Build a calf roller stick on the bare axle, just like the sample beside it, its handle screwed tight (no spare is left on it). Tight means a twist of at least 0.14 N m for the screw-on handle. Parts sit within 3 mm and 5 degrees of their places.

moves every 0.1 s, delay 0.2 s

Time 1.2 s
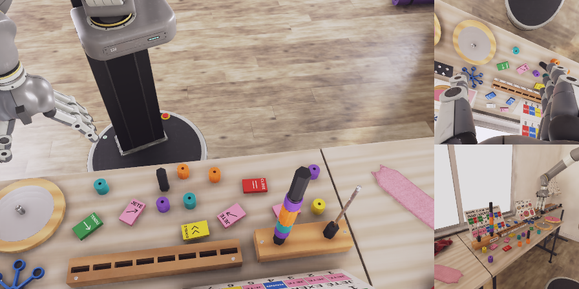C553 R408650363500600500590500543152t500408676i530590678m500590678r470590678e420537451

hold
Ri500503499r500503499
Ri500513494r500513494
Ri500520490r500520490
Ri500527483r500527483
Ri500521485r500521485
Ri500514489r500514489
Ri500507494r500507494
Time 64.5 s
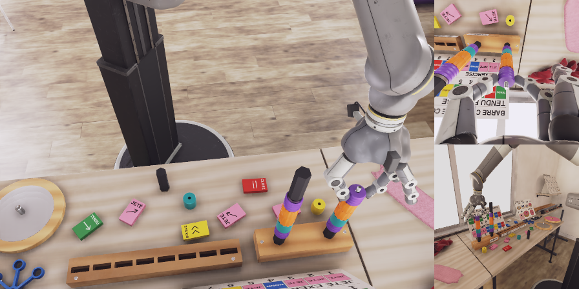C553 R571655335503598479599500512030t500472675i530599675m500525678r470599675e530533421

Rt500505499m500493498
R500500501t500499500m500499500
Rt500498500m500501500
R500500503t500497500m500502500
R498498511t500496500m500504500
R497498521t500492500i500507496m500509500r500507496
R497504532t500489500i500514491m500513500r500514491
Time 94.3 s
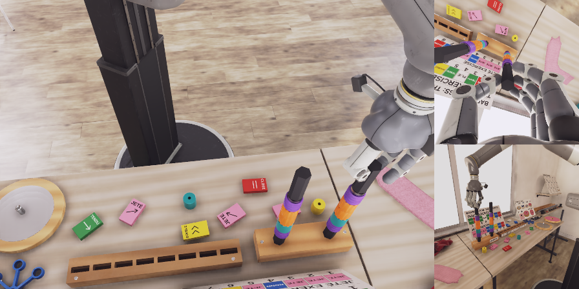C553 R570634335500600500592500540021t500479675i530519676m500523678r470518676e516530410

R500500500500549500500i500499500e513502510
R500500501500549500500m500492498r500499500
R500500501500549500500
R500500500500549500500
R500500500500549500500
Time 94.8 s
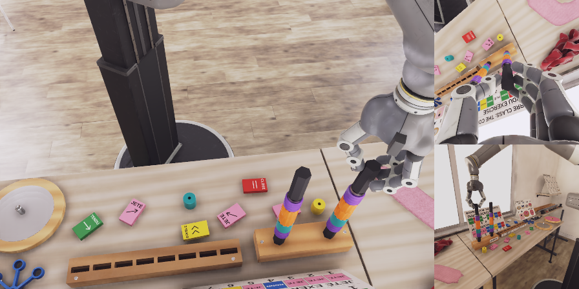C553 R571634335500600500585500448021t500479675i530517677m500523678r470517676e522531414

R500500500500549500500
R500500501500549500500
R500500501500550500500
R501500500500549500500
R501500500500549500500
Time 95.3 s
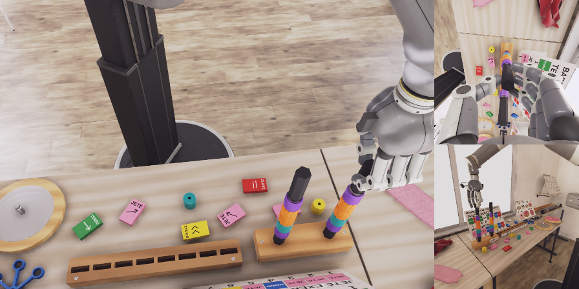C553 R571634335501600500507500400021t500479675i530517677m500523678r470516676e528533419

R500500500500549500500
R500500500500549500500
R501500500500549500500e512513507
R501500499500549500500
R500500499500549500500t500506499i500499500m500491497
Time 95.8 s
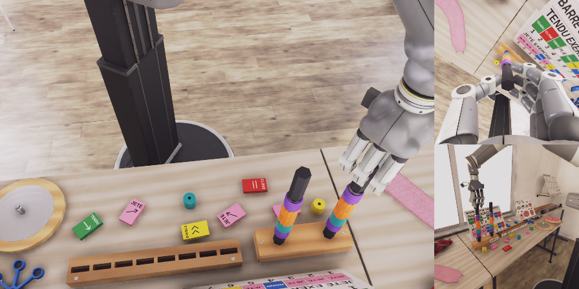C553 R571634335500600500422500438021t500479675i530517677m500523678r470516676e533537423

R499500499500549500500
R499500500500549500500
R500500500500549500500
R500500500500549500500t500506498i500499500m500490497r500499500
R499500499500549500500
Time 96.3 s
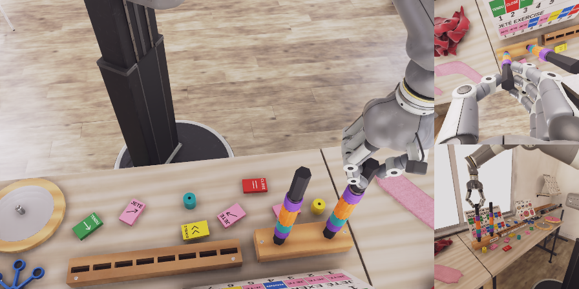C553 R571634335500600500404500528020t500479675i530516677m500523678r470516676e539544426

R499500500500546500500e508514505
R500500500500528500500
hold
hold
hold
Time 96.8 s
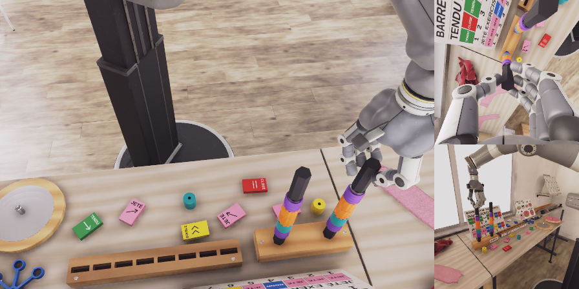C553 R571634335500600500455500589020t500479675i530515677m500523678r470516676e543551428

Rt500503499m500494499
R500500500500499500500t500499500m500499500
R500500500500498500500t500498500i500502500m500501500r500502500
R500500500500496500500t500497500i500503500m500503500r500503500
R500500500500487500500t500496500i500505500m500504500r500505500
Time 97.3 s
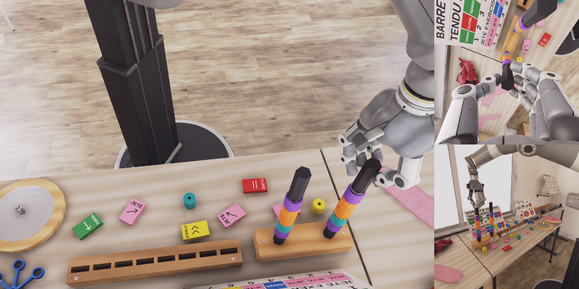C553 R571634335500600500455500589022t500478675i530515676m500524679r470516676e542551428

R500500500500475500500t500493500i500510501m500507500r500509501
R500500501500462500500i500509501m500503499r500509501
R500499501500454500500t500495500i500507501r500507501
R500500501500451500500i500504501r500504501
R500500500500450500500r500503501
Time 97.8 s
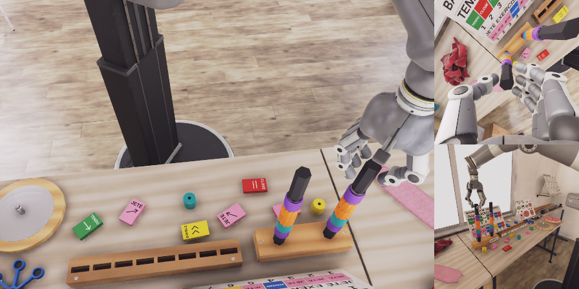C553 R571634335500600500419500558035t500471676i530525677m500529678r470525677e541547427

R500500500500450500500e493491496
R500499501500450500500i500501500
R499499501500450500500
R499499501500450500500
R499500500500450500500
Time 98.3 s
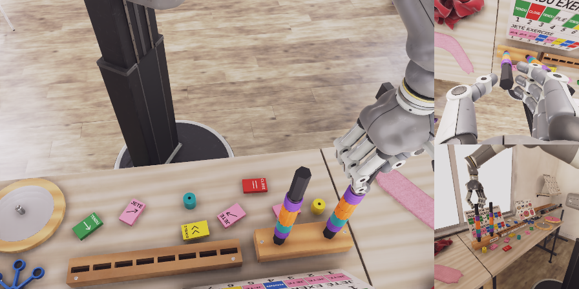C553 R571634335500600500406500466036t500469676i530528678m500529678r470529678e536541425

R500500500500450500500
R500499501500450500500
R499500501501450500500
R499499500500450500500
R499500500500450500500
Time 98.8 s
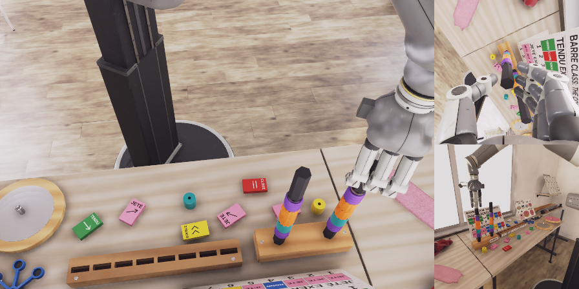C553 R571634335500600500477500403036t500469676i530529678m500529678r470529678e530535421

R500500500500450500500
R499500500501450500500
R499500499501450500500
R500500499500450500500e492498493
R500499499500450500500
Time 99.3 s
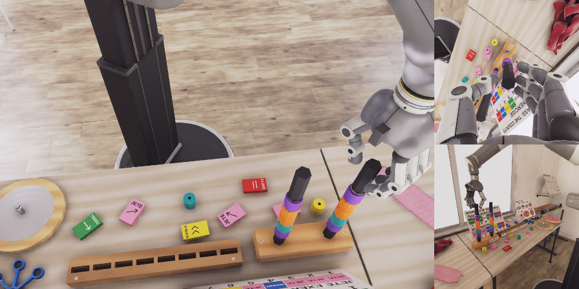C553 R570634335500600500568500427036t500469676i530529678m500529678r470529678e524531416

R500499500500451500500
R500500499500451500500
R499501499500450500500
R500500500500450500500
R500500500500450500500
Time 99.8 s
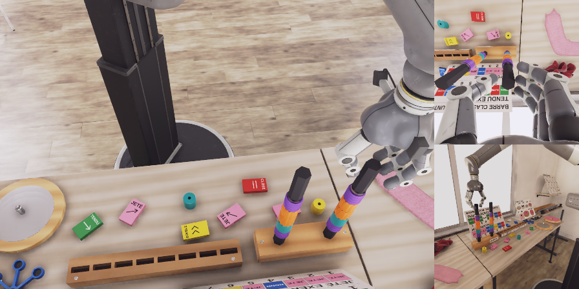C553 R570634335500600500599500515036t500469676i530529678m500529678r470529678e518530411

R500500500500450500500
R500500500500453500500
R501500500500472500500
R501500500500491500500
hold
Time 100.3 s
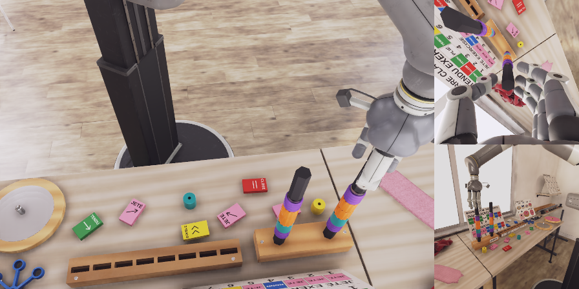C553 R570634335500600500548500588036t500469676i530529678m500529678r470529678e512530407

hold
R499500500500502500500t500503500i500496500m500497500r500496500
Rt500511500i500488500m500489500r500488500
R500499500500502500500t500511500i500488500m500489500r500488500
R500499500500502500500t500511500i500494500m500489500r500494500
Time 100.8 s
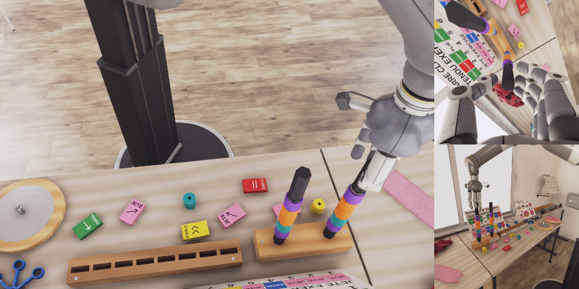C553 R570634335500600500547500588033t500470676i530527678m500527678r470527678e512530407

R500500500500504500500t500499499i500502499m500502499r500502499
R500500500500509500500t500502498i500502499m500500498r500502499
R500501500500518500500t500505497i500500499m500497498r500500499
R500500500500528500500
R500500501500538500500t500506498i500496499m500493498r500496499
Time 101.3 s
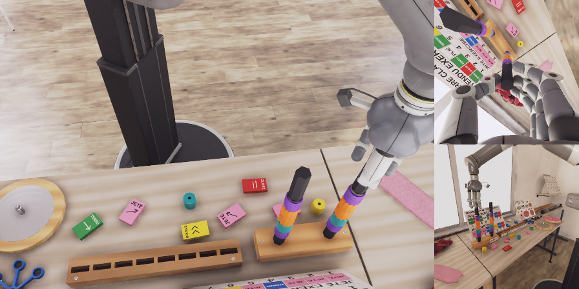C553 R571634335500600500557500582023t500477675i530520677m500523678r470520677e513530407

R499500501500546500500
R499499501500549500500e512500510
R500499501500549500500t500506498r500498500
R500500501500549500500i500499500m500492498
R500500500500549500500
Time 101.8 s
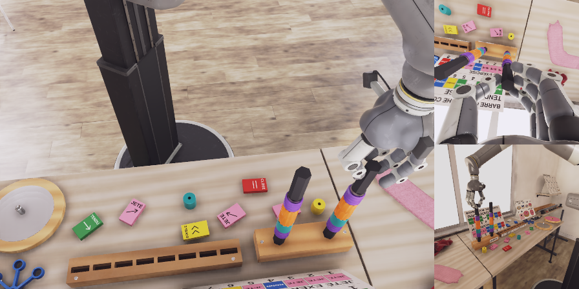C553 R570634335500600500599500515021t500479675i530516676m500523678r470516676e517530411

R500500500500549500500i500499500
R500500500500549500500
R500500501500549500500
R500500501500549500500
R500500500500549500500
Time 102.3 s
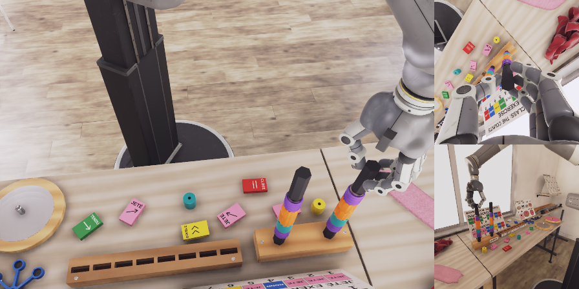C553 R571634335500600500569500427021t500479675i530515676m500523678r470515677e523531415

R500500500500549500500
R500500500500549500500
R500500500500549500500
R501500500500549500500e514510509
R501500500500549500500
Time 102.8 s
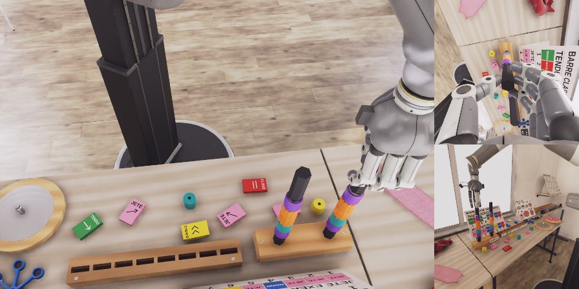C553 R571634335500600500480500402021t500479675i530515676m500523678r470515677e528534419

R501500500500549500500
R500500500500549500500
R500500500500549500500
R500500500500549500500
R500500500500549500500
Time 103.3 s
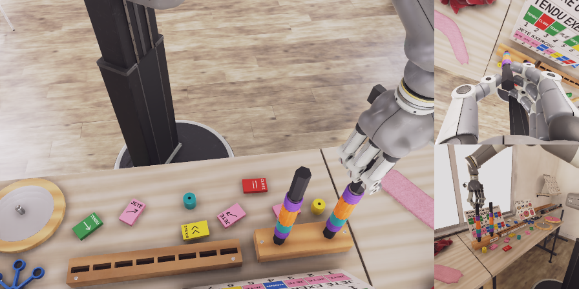C553 R571634335500600500408500460021t500479675i530515676m500523678r470515677e535539424

R500500499500549500500
R500500499500549500500
R499500500500549500500
R499500500500549500500
R499500500500546500500e508515504
